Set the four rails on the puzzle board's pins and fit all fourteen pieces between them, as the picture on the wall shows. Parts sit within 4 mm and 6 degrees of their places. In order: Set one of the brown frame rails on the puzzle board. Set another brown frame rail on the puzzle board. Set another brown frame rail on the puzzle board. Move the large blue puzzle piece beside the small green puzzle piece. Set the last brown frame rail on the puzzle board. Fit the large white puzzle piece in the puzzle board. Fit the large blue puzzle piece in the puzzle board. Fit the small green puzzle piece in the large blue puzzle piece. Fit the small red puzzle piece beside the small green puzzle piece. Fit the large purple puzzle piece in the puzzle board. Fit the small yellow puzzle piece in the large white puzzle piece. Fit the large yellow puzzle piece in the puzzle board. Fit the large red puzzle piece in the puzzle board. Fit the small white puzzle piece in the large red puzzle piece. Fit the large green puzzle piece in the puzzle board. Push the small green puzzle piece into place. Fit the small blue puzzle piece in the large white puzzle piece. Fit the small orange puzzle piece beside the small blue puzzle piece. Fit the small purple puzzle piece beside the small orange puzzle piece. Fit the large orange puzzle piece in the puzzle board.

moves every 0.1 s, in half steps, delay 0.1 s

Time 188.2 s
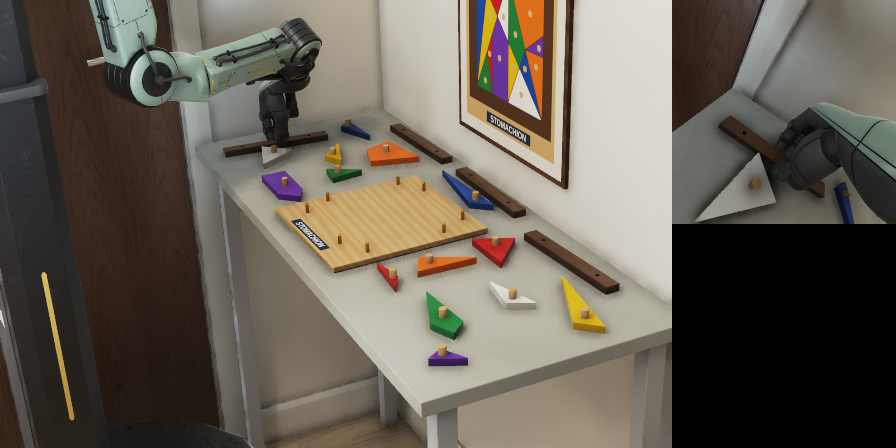C526 R458705781500600500467500594018t520538648i531576650m508576649r487550569e410641696

R500462496
R504452484500502500500
R508456466500504500500
R516474436500508500500
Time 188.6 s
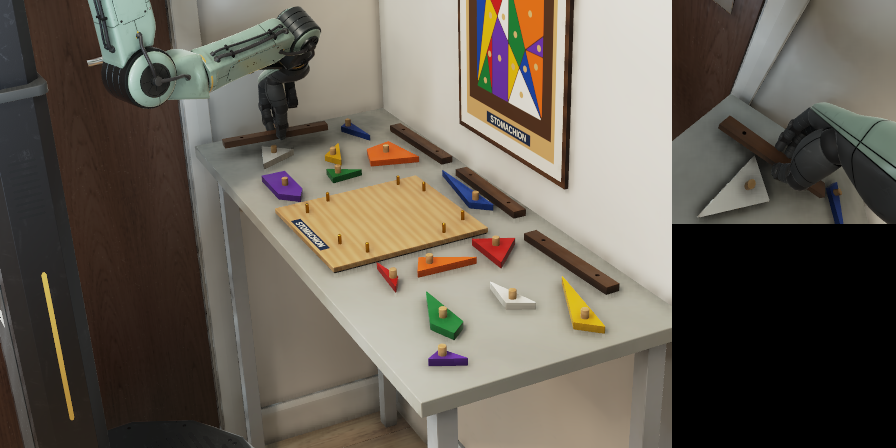C526 R458700780500600500467500594018t520538648i531576650m508576649r487551568e409641695

R522492410500512500500
R526500392498518500500
R528502384498524500500
R528502386498526500500
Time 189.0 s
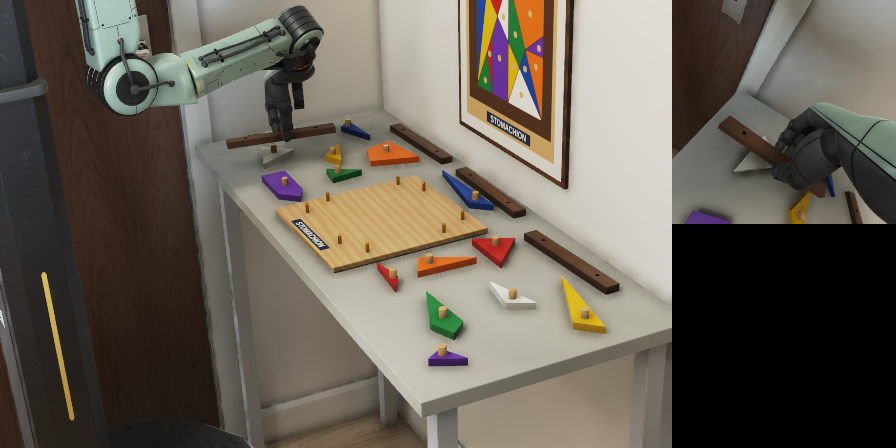C526 R462695765500600501474499597018t520538648i531576650m508576649r487551568e402642688

R526502390498528500500
R526502394498532500500
R526502396498536500500
R526502396496538500500
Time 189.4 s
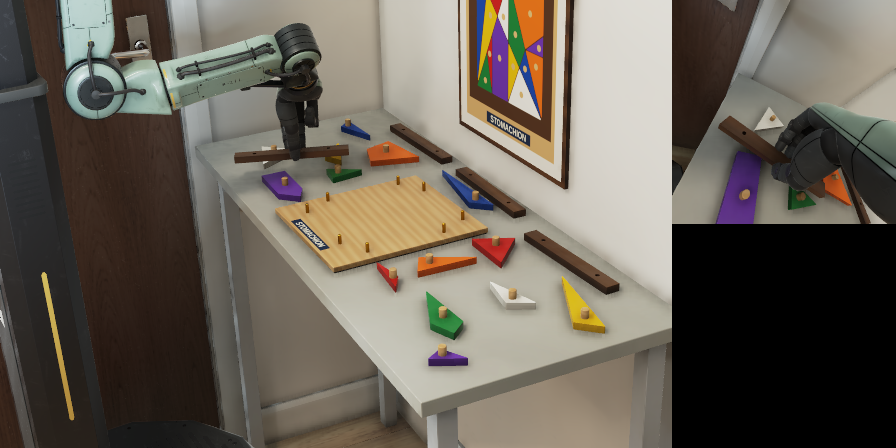C526 R469695737500600502498498600018t520538648i531576650m508576649r487551568e391641686

R526502396496542500500
R526502396498546500500
R526502396498548500500
R526502394496552500500
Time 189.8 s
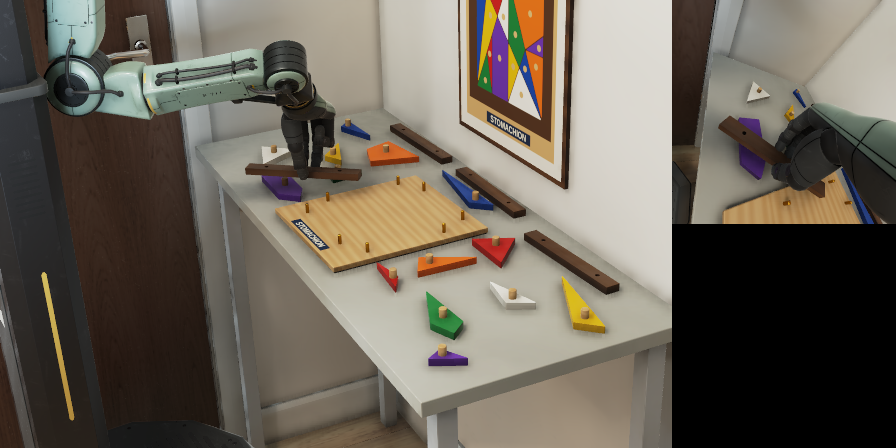C526 R474695717500600502526498597018t520538648i531576650m508576649r487551568e385640690

R528502388496560500500
R530502384498566500500
R528502390498568500500
R524502400496564500500
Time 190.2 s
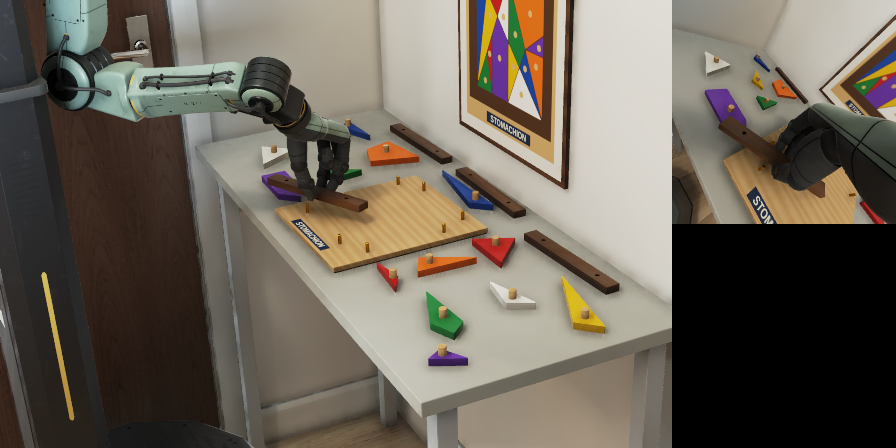C526 R481695690501600502568498573018t520538648i531576650m508576649r487551568e385640696

R518502428496546500500
R512500456498530500500
R506500478
R502500494498504500500
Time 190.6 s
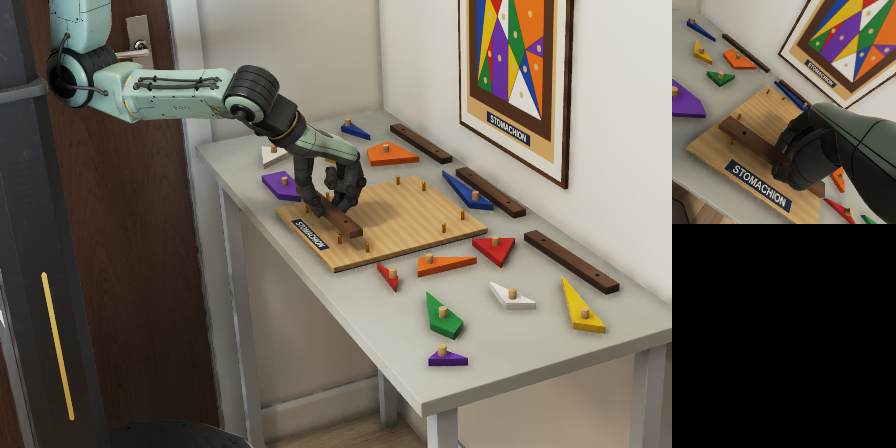C526 R485695675501600502589498546018t520538648i531576650m508576649r487551568e386640698

hold
hold
R490502508498500500500
R482502516498498502500
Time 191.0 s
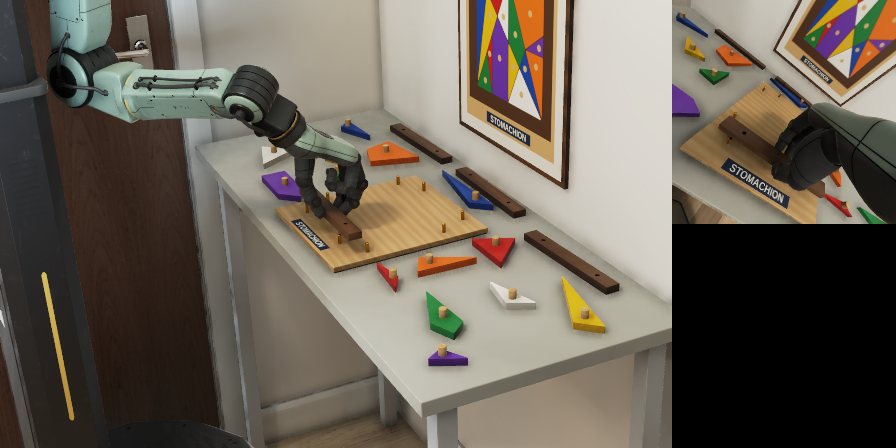C526 R486696673501600501591499542018t520538648i531576650m508576649r487551568e386640698

R484502514
R494502506
hold
R500502500
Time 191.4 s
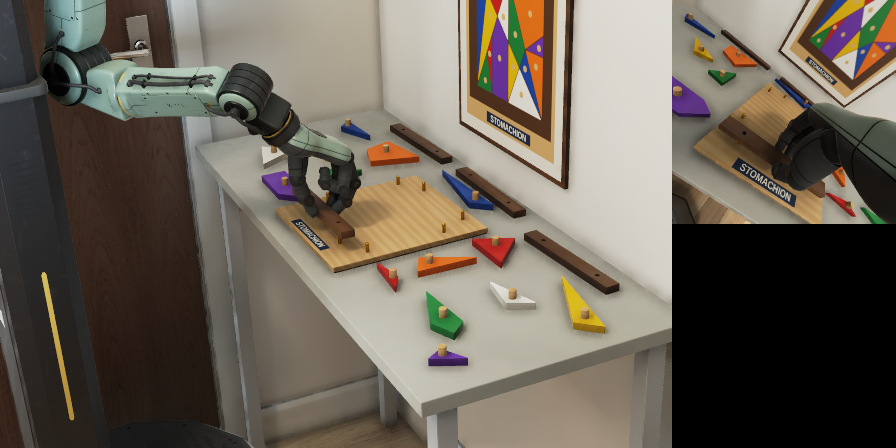C526 R483696675500600500590500543018t520538648i531576650m508576649r487551568e383639699

hold
hold
hold
R496502500
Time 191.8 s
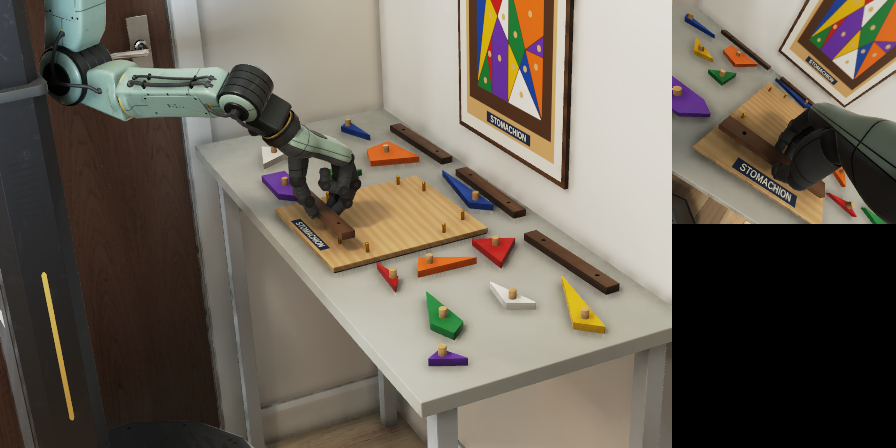C526 R483696675500600500590500543018t520538648i531576650m508576649r487551568e383639699

R496504498
R498506498
R502508500
R504508502
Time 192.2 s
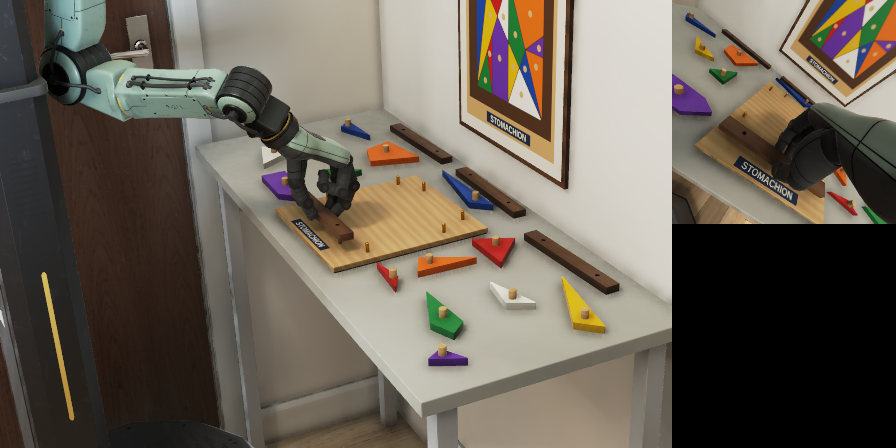C526 R482697675500600500590500543018t520538648i531576650m508576649r487551568e382639700

R506508502
R502508502
R500508500
R500510500
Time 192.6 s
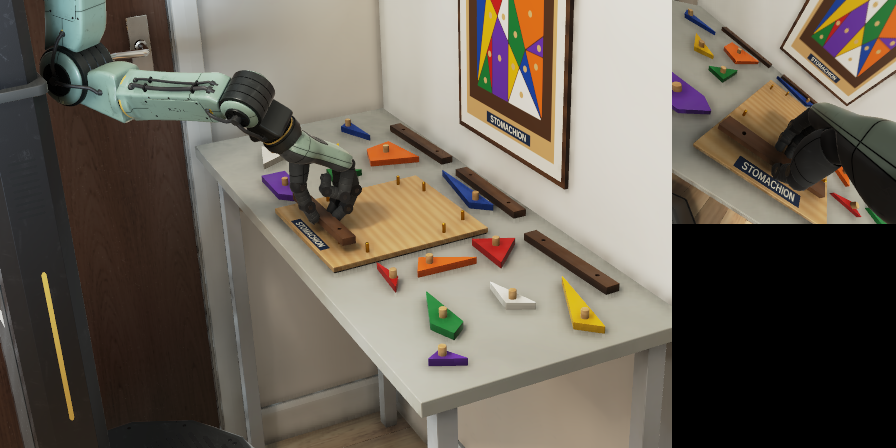C526 R483699675500600500590500543018t520538648i531576650m508575649r487551568e383639699

R500512500
R500512500
R500510500
R500506500
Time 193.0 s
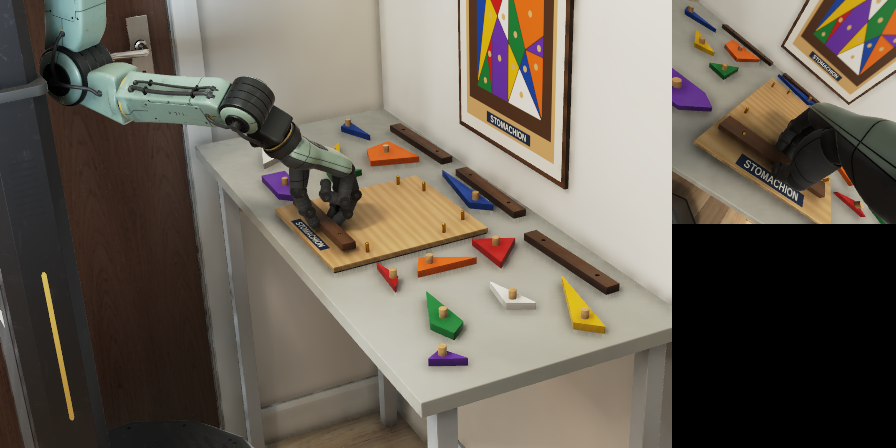C526 R483701675500600500590500543018t520538648i531576650m508575649r487551568e383639699

hold
hold
Rt500511497i499494499m500494498r500501500
R500498500t500501500i500499500m500499500r500501500
Rt500499500i500501500m500501500r500499500
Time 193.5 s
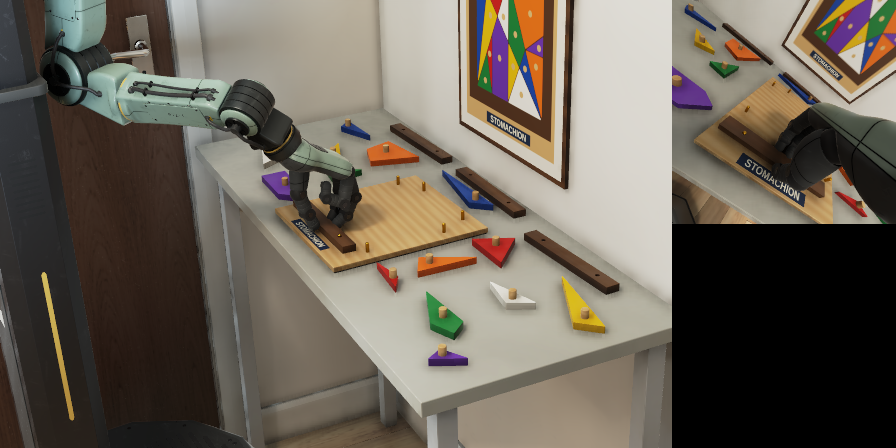C526 R483702675500600500590500543019t520538648i531576650m508576650r487551568e383639699

Rr500499500
Rt500500499i500501500m500501500
Rt500500499i500501500m500501500
Rt500496500i500505500m500505500
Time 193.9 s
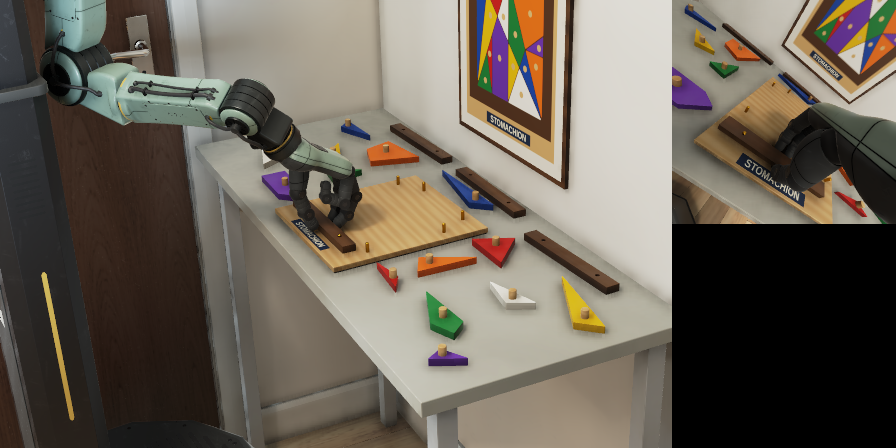C526 R483702675500600500590500543023t520536648i531578650m508577650r487550568e383639699

Rt500492501i500507500m500507500r500499505
Rm500505500r500498507
R500492500t500496500i500502500r500497508
R500482500r500499507
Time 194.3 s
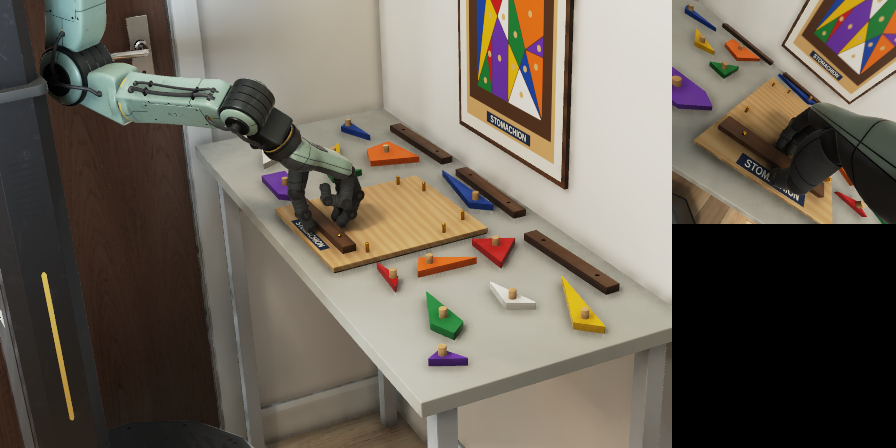C526 R483702675500600500590500543036t520529649i531584650m508583650r487549573e383639699

R500472500r500500505
R500462500
R500466500
R500478500
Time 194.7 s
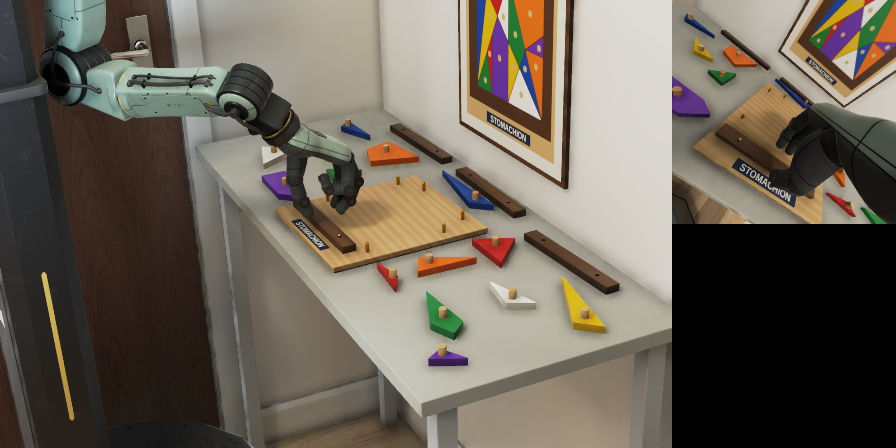C526 R483695675500600500590500543036t520529648i531584650m508583650r487548579e383639699

R500488500
hold
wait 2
Rt509504501i501508501m500503501r500500501
Rt540523495i502527500m500519503r500499512
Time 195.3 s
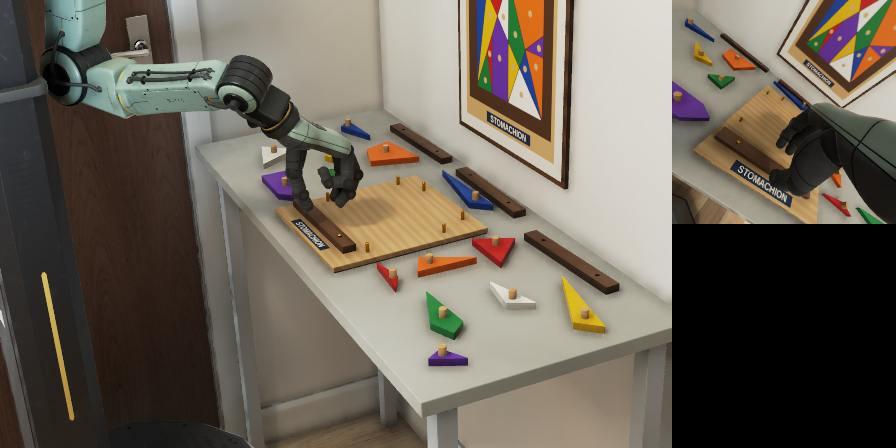C526 R483693675500600500590500543036t520529648i531584650m508583650r487548579e383639699

Rt559546479i503559489m500548503r497517547
Rt553566459i502570474m498583482r493571562
Rt518572447i501559468m497578470r491621527
Rt490556457i500531477
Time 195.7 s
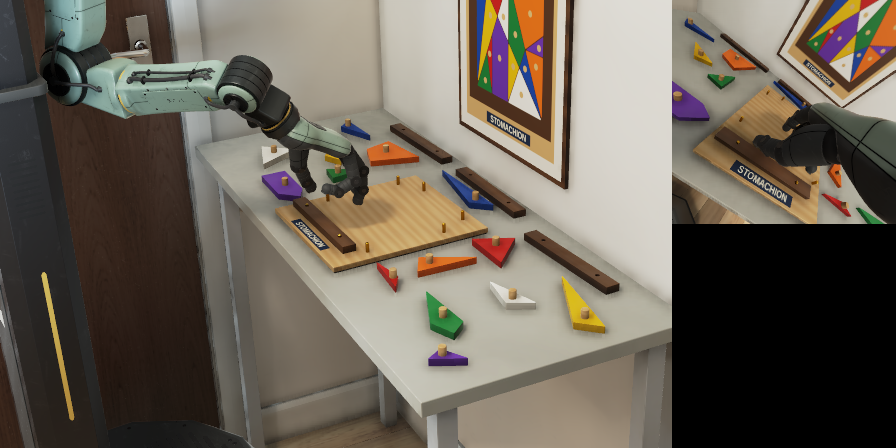C526 R483693675500600500590500543047t578569631i534638642m508631653r484563626e383639699

Rt489529475i500512488
Rt489510494i501500499m500501500
Rt493497507i502489510m500466522r501484511
Rt489485518i503477519m501398517r505423520
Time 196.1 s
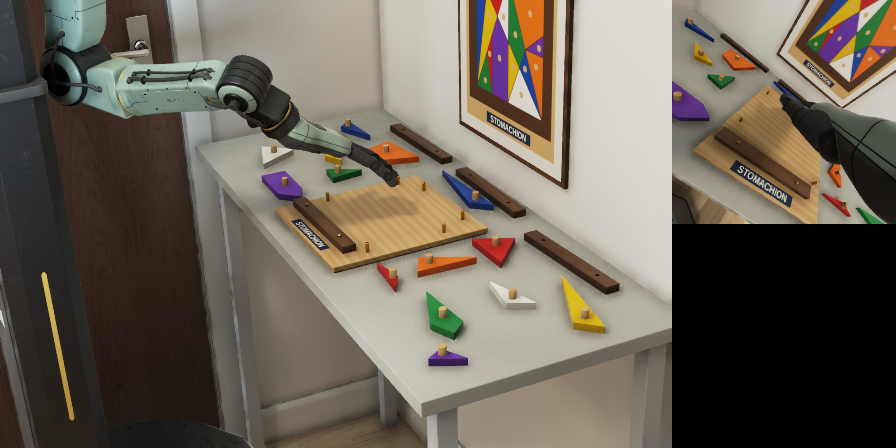C526 R483693675500600500590500543034t574622589i534669619m505681625r478667623e383639699

Rt481477521i503472521m501373468r508382482
Rt476476516i502479514m501408433r508399442
Rt481485507m501463440r504451434
Ri499490504
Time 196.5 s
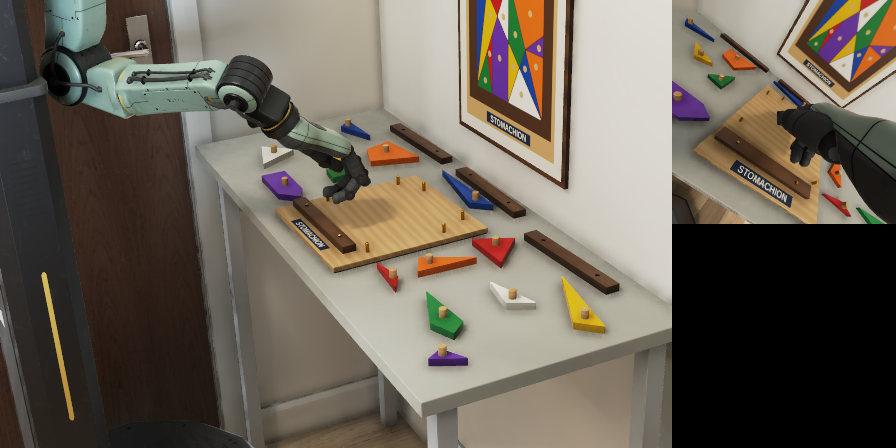C526 R483693675500600500590500543000t553602611i538641641m507552608r485552613e383639699

Rt496496501i499493503m500500492
Rm500501494r500501493
R512500504m500501495r500501494
R528500510
